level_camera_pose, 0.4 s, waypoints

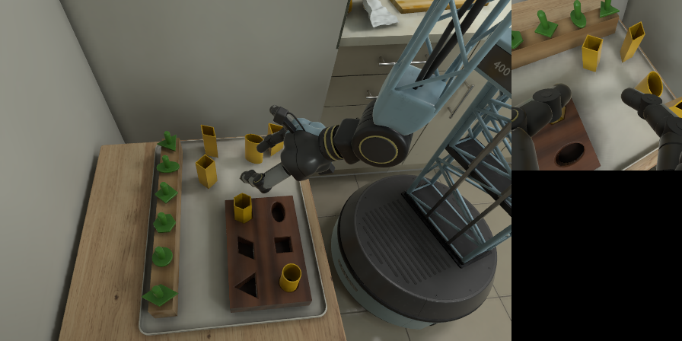R 16 559 426, -68 67 30, 39 -3 92, 59, tips 0 -42 176, 30 125 157, 0 40 178, -30 125 157. Camera 709, 2 81 58, 100 -2 0
R504640357432567530539497592059t500500500i500500500m500500500r500500500

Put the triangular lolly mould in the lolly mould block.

R516644389431568526532497595059t500499500
